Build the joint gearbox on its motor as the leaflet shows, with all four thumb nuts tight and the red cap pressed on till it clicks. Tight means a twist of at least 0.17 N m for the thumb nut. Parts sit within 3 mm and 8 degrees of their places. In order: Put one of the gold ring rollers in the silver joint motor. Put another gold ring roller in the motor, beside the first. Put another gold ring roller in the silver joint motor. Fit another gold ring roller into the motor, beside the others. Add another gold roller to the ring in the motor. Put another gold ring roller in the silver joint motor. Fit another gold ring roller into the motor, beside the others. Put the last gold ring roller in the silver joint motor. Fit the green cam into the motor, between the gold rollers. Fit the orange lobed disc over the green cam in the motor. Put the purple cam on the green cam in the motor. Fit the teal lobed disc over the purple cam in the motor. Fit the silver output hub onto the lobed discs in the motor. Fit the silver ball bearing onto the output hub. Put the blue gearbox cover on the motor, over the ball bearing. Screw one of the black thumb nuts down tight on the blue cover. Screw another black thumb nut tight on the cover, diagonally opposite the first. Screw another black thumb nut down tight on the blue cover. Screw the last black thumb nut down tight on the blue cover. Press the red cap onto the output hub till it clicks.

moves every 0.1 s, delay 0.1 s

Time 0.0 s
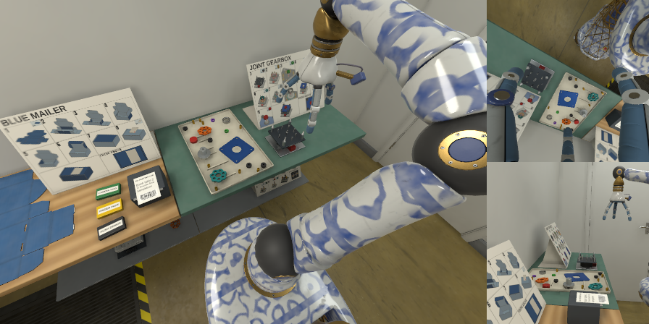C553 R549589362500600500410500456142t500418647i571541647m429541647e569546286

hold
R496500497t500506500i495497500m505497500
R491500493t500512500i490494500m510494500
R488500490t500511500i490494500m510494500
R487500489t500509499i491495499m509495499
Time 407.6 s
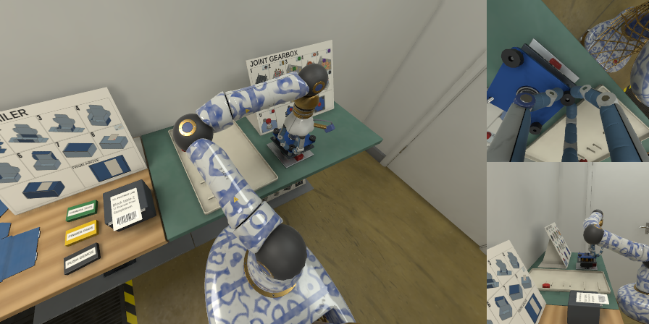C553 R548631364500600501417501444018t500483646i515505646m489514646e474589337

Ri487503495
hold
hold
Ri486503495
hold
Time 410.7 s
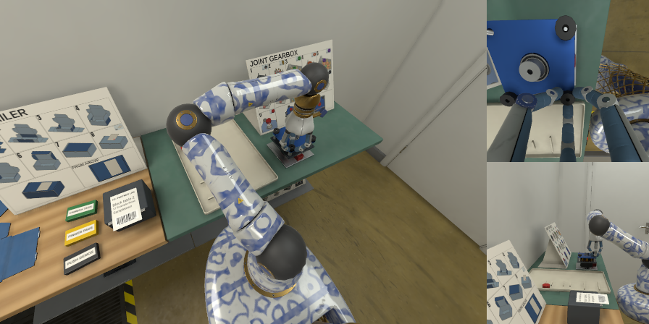C553 R548630364500600500495500400019t500482647i515508647m484510647e475576330

Ri485492491
R500499500500502500500t500511495m515491492
R500500500500506500500i486493492
R500500500500509500500
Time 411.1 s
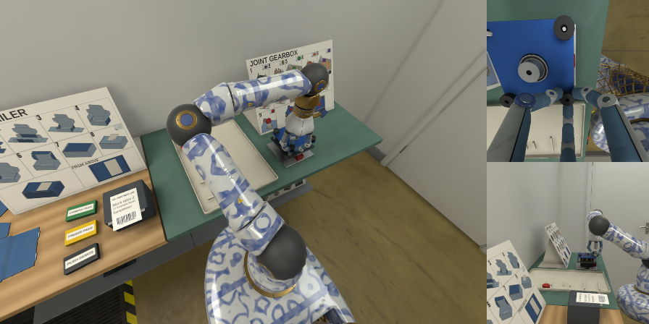C553 R548631364500600500492500400018t500483646i514508646m484510647e475577330

R500500500500512500500e498508504
R500500500500513500500
R500500500500514500500
R500500500500514500500i484494492m513489492
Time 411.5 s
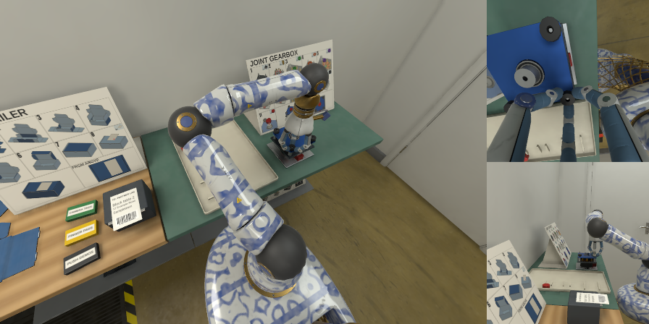C553 R548631364500600500474500403018t500483646i515507646m486510646e475579332

R500500500500514500500
R501499500500514500500t500512494i481495490m513487491
R501499500500514500500t500514493i479495489m514485490
R500500500500513500500t500516492i477494487m516483488e500508505
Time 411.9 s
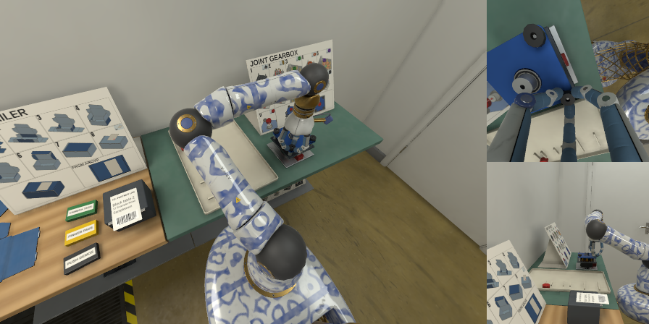C553 R548631364500600500452500412018t500483646i515505646m487512646e474582333

R500500499500512500500
R500499499500512500500i476496488m514481489
R500499500500511500500i477498488m514480488
R500500500500509500500
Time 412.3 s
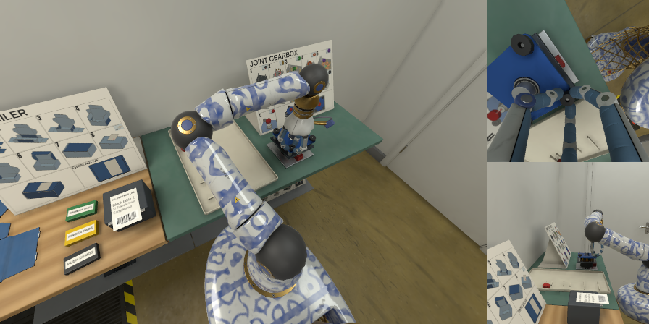C553 R548631364500600500438500422017t500483646i514503645m487513646e474585335

R500499501500509500500i477500489m514478488
R500499501500509500500
R499499501500508500500i477501489m513476487
R499499501500506500500
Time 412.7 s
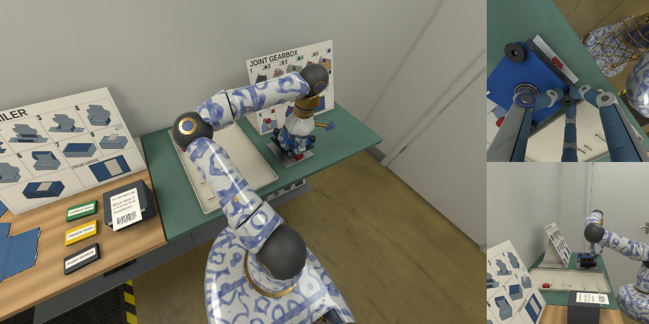C553 R548631364500600500429500430017t500484646i514503645m488513646e474586336

Ri477503489m512475487
hold
hold
Ri476504490m512474487
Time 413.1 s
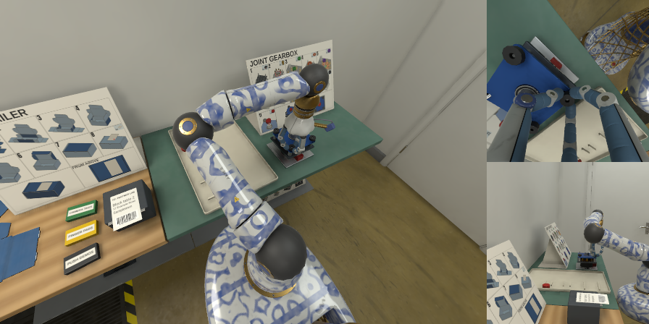C553 R548631364500600500427500431017t500484646i514504645m487513646e474586336

hold
hold
Rt501511495i483499492m512482490
R499500501t500504499i494500498m504494498
Rt500499500i501500500m499500500
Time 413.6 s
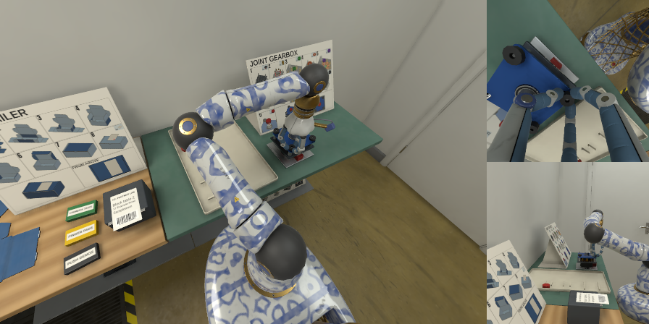C553 R548631364500600500427500431017t500483646i514505646m487513646e474586336

Ri501501500m498500500
Rt500498500i501502500m498500500
Ri501503500m497500500
R500500500t500494500i504506500m494501500
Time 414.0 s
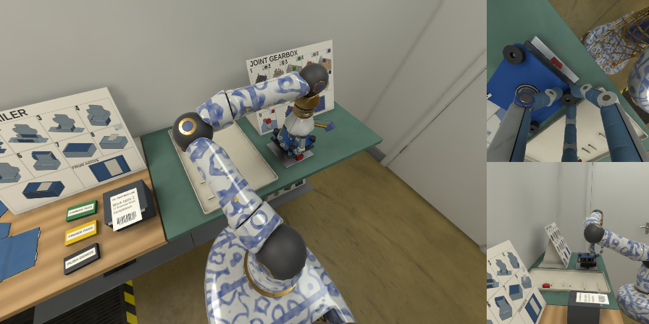C553 R548631364500600500427500432022t500481647i517505646m486514646e474586336

Rt500493500i507508500m493501500
Ri506507500m494500500
Ri503504500m496499500
R500499500t500499500
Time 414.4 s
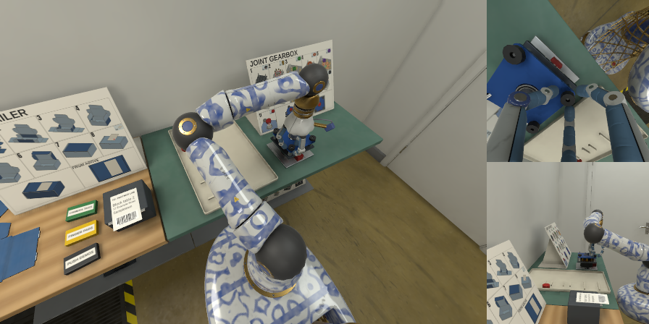C553 R548631364500600500427500432035t500475647i522512646m479515646e474586336

R500494500m499499500
R499487500500499500500
R495480502500492500500e500491495
R488476504500484500500e497479485
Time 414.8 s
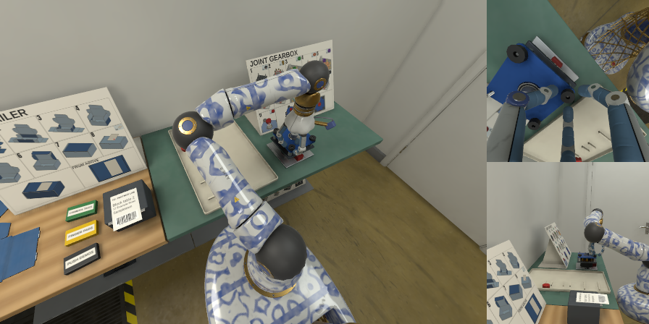C553 R548627364500600500429500430037t500474647i523513646m477514646e474584334

R474482508500476500500e489475474
R462492512500470500500e483484471
R454501515500464500500e480493472
R452505516500460501500e481495473
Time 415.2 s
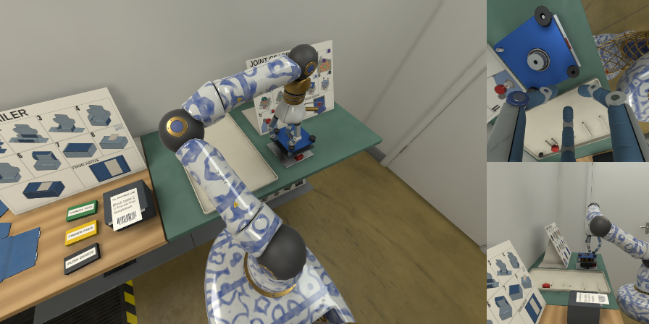C553 R535621369501600500461500408037t500474647i523513646m477514646e468577323

R453507515500458501500e485495475
R453509515500456501500e488495477
R455509514500455501500e491495480
R457508513501455501500e493494482
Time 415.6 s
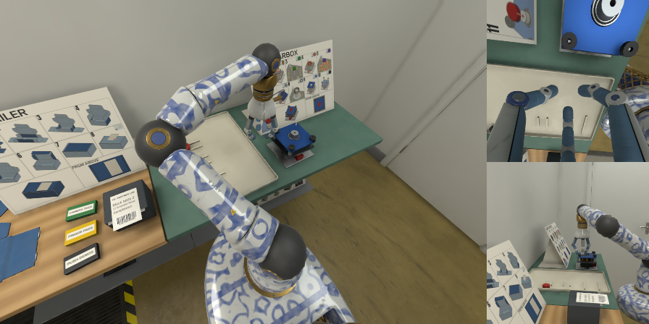C553 R514624375500600500526500403037t500474647i523513646m477514646e462575313

R459507513501456501500
R460507513500456500500
R460508513500455500500
R459507513501455501500e499497494
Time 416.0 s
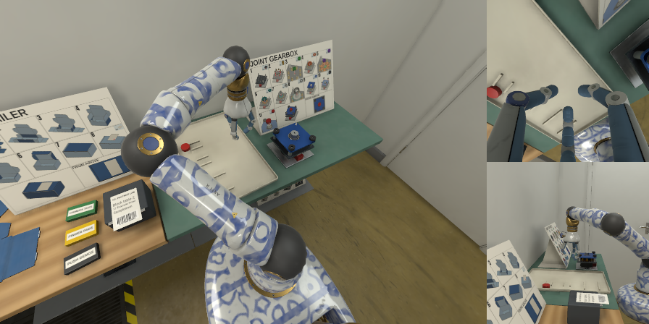C553 R498627380501600500576499435037t500474647i523513646m477514646e461573309

R460507513501456501500e499499498
R460508513500456501500e501499501
R460508513500456501500e502500503
R460507514500456501500e502502505
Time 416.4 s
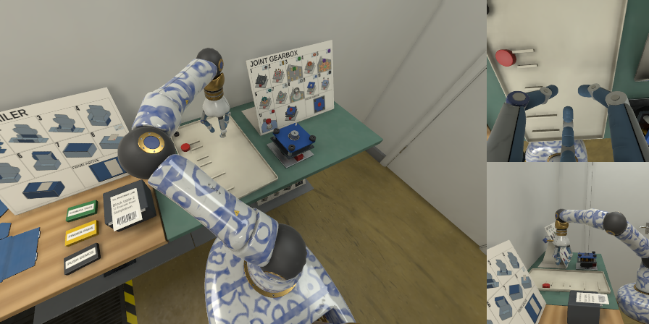C553 R480631386501600500600499498037t500474647i523513646m477514646e461572307

R458507514500456501500e502504508
R457509514501456501500e502505511
R454509516501456501500e502510515
R453509516500457501500e502515520
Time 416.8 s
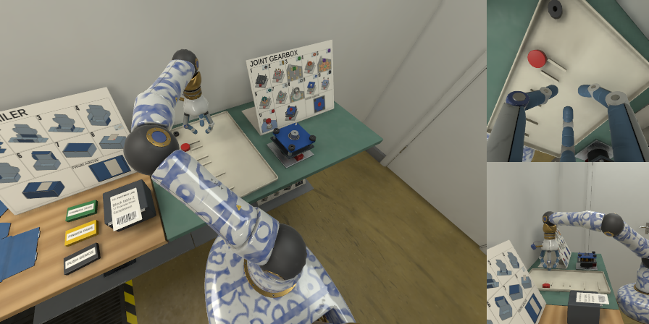C553 R459634393501600501573499568037t500474647i523514646m477513646e462575313

R454510516500460501500e503518523
R456510515500464501500e505521526
R462514513500470501500e506523525
R473517510500477502500e505521520
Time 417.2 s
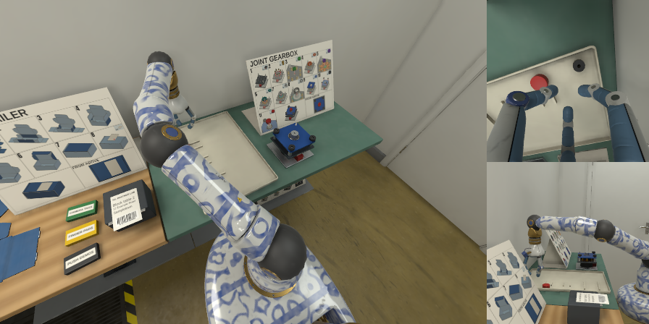C553 R439639400502600501523499597037t500474647i523513646m477513646e464585324

R485515506500485502500
R494512504501492501500
R498507502501497501500
R500502501500499500500
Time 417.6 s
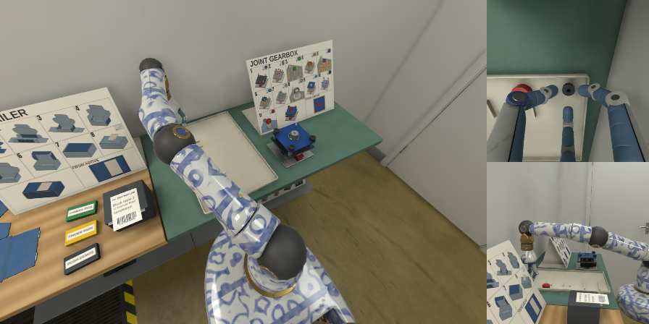C553 R432645402500600501503499600037t500474647i523513646m477513646e464589327

hold
R501500500
hold
hold
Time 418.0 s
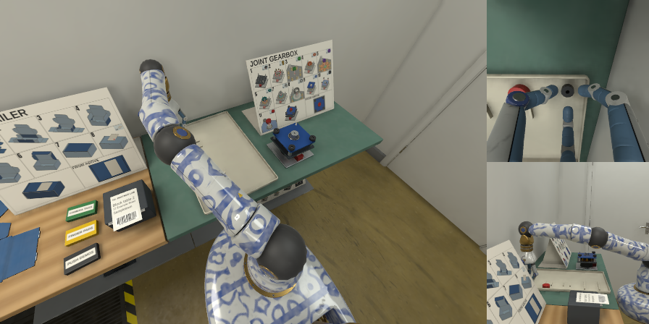C553 R432645402501600501502499600037t500474647i523513646m477513646e464589327

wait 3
R500502500t500504500i497498500m503498500
R499504500
R499507500t500503499i497498499m503498499
R500508500500500501500t500511496i487492495m514492494
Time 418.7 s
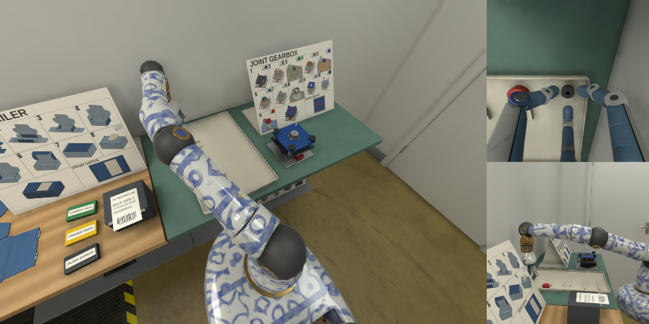C553 R432646402501600501503499600032t500477647i521512646m479512647e464590327

R500507500t500502499i498499499m502498499
R500504500t500507498i492496497m508495497
R500503500t500494502i506503503m493504503
Rt500493503i506504504m493504504
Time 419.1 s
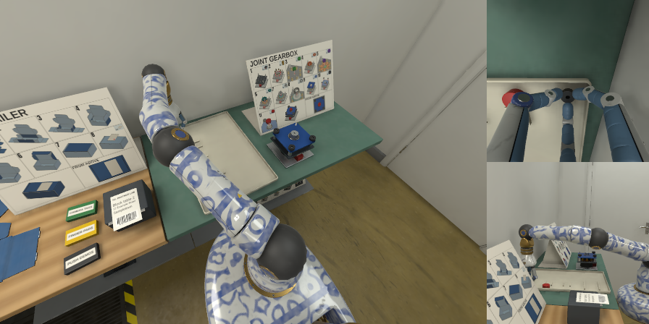C553 R432648402500600501503499600017t500483644i514508644m486508644e463590327

Rt500492503i507504504m491505504
Rt500498501i503502502m496502502
R500499500t500504500i497498500m503498500
Rt500507499i493496499m506496499
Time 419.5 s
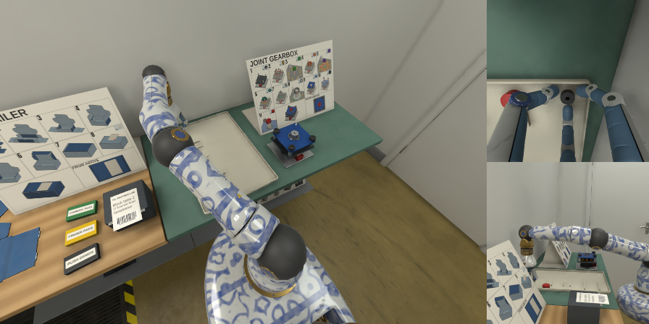C553 R432649402500600501503499600033t500476647i521512648m479512648e463591327

Rt500507499i493496499m507496499
Rt500506499i494497499m506497499
Rt500501500i498499499m502499499
Rt500504498i494496497m506497497
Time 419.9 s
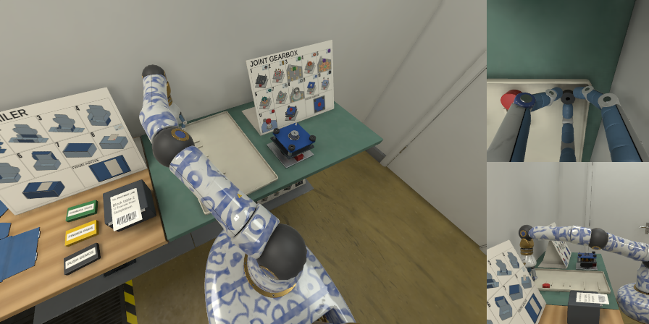C553 R432649402500600501503499600020t500482647i516509648m484509647e463591327

Rt500507496i489494494m510494494
Rt500509496i488493494m512493494
hold
Ri489493494m511494495
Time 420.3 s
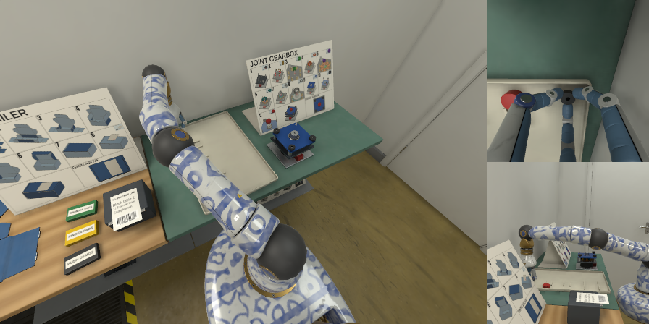C553 R432649402500600501503499600018t500483646i515509647m484508646e463591327

R500499500
R501494500
R502487500500499500500
R507478500500495500500
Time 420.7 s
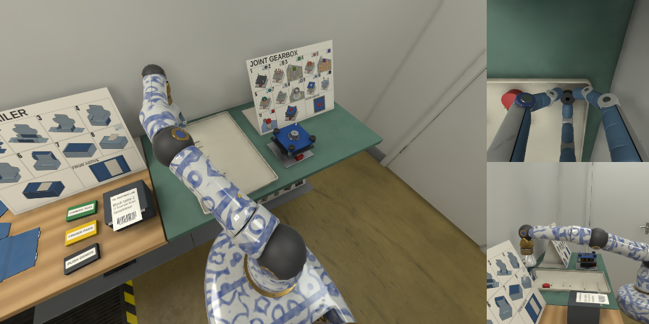C553 R432647402500600501502499600018t500483646i514508647m484508646e464589327

R516472499500490500500
R530476498500485500500
R543483498500480499500
R551487498500477499500e506475487
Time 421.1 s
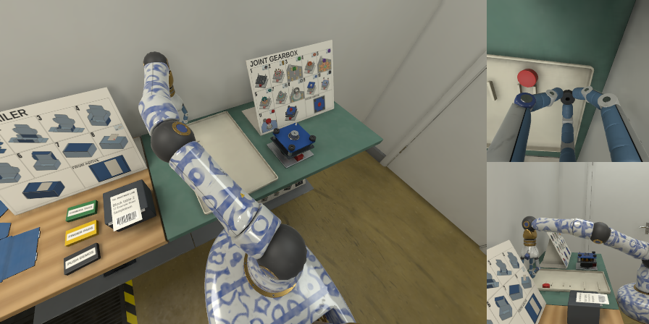C553 R442637402499600501484499599018t500483646i514508647m484508646e466579323

R552489498500475499500e508477490
R553489498500473499500e512477493
R552489498500472499500e516477496
R552489498500470499500e518478498
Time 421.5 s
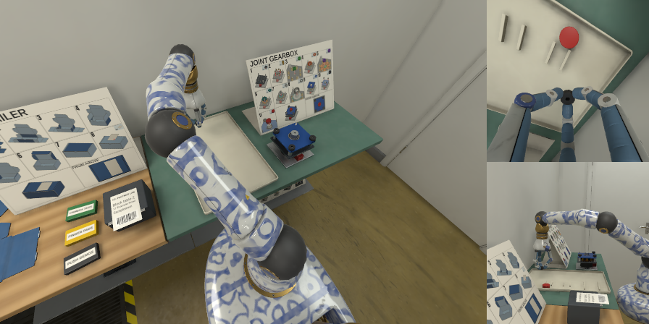C553 R462633401499600501453498588018t500483646i514508647m484508646e470571319

R553489498500469499500
R553489498500468499500
R553489498500468499500
R552488498500467499500
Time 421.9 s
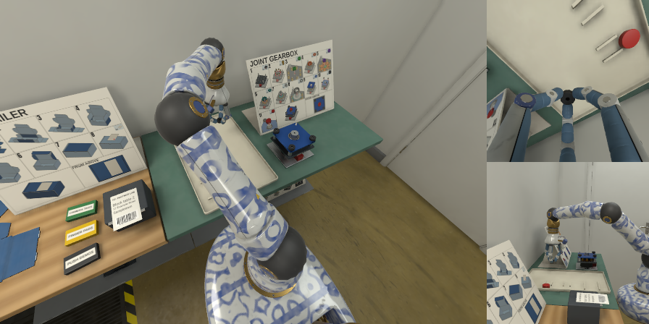C553 R484629400499600501418498557018t500483646i514508647m484508646e479561318

R552488499500467499500e524486504
R553489498500468499500e524489504
R552490498500469499500
R552489498500469499500
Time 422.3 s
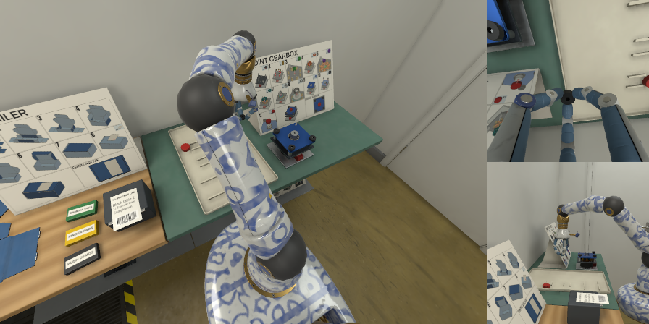C553 R510623399499600501400499506018t500483646i514508647m484508646e494552320

R552489498500470499500
R552492498500471499500
R552494498500473499500e524497508
R552497498500475499500e522500509
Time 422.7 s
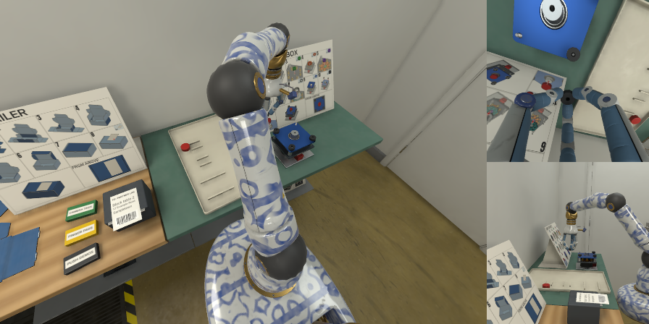C553 R530620398499600501406500467018t500483646i514508647m484508646e503550322

R551501498500477500500e523501510
R545506498500481500500e521502509
R535509499501486499500
R521510500501490499500
